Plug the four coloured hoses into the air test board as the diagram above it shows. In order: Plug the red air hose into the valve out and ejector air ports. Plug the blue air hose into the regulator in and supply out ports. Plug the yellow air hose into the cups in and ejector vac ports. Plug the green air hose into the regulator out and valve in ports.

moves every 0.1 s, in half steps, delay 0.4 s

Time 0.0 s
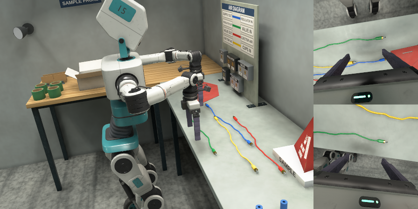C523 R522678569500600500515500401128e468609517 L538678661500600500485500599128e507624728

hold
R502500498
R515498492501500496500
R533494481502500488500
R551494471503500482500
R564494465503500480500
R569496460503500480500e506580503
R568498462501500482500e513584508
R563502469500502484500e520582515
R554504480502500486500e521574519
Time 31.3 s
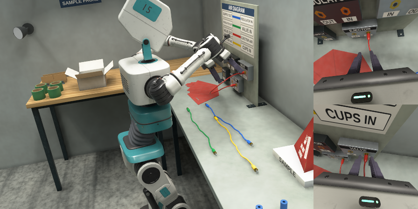C523 R604645681564576510515500401032e551587600 L579672716544589512523502403032e487600748

R500522393501530504500 L461506480507464497500
R504524393499530504500 L461506480507464497500
R504524393499530504500 L461508478507464497500
R502524393499530504500 L463510478507464495500
R502524393502530502500e503496442 L463512476509464495500
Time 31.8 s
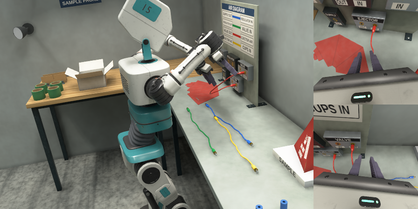C523 R593644661564577500498502400032e550579589 L568673711541585532553506416032e491595744

R502522393502530502500e501496439 L465512477509464497500
R502522395499530504500e503502440 L465512477507464497500
R502526395499532504500e503508442 L467516475507464495500
R499528397501532504500e501510441 L467518475507464495500
R497532400501534504500 L470518473507464495500
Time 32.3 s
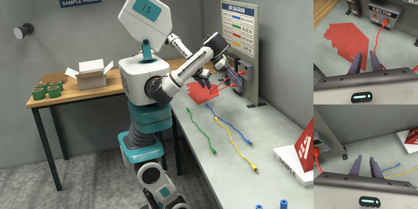C523 R594650632560578484470503405032e553578572 L557676705531581551579508439032e503593734

R494536404500536502500 L470518471507466497500
R491542414500536502500 L472520471507466497500e535514445
R490544422501536504500 L472522470507464495500e530500436
R487544427501536504500 L472522470507464495500e528508437
R486546433501536504500 L474522470507466495500e523520453
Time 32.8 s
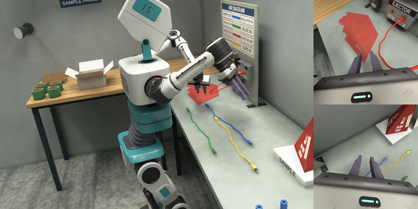C523 R594658603549581468443503418032e553580555 L548680698515576564595507470032e515596720

R485548439502536502500 L474522472507466495500e522530459
R485548441502536502500 L482522473507466497500e517516454
R485546441502536502500 L509524479505470497500e516514450
R484548443501534504500e507544467 L540522488505474497500e514522458
R488550456500526502500e508548471 L557518498502486498500e512526472
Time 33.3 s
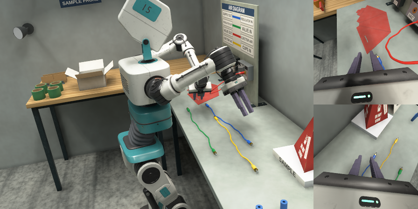C523 R590670582533583455418502443032e554586545 L540686689495571571600503504032e523599704

R494548471500516502500 L560512505e507520483
R499534482 L545506509
R502522488e502522488 L529502506
R501512492e502524488 L516500502
R503504496e500516488 L508500499
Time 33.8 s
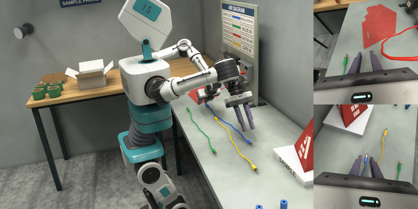C523 R587684568517584448405500469032e556596537 L548692686480568571597501526032e528606693

hold
R500500500
hold
hold
R500512498500504498500 L500500500500498498500
